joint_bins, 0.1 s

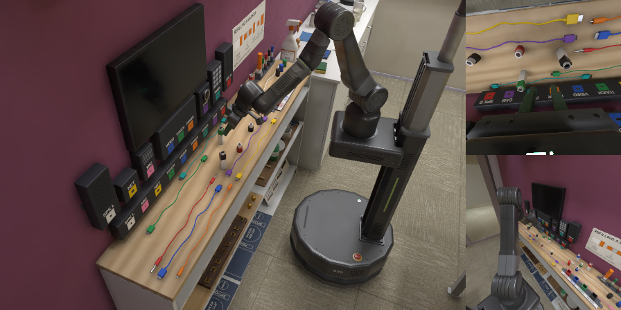R joints -41 42 87 -31 39 73, 587 281 158, 42 -8 -91, 17 98 0, 30. Torso joints 523. Base. Camera 250 1438 1113, 19 -71 -67, -96 -26 0

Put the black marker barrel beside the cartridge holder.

123 134 122 127 130 133 71 128 128 128 128
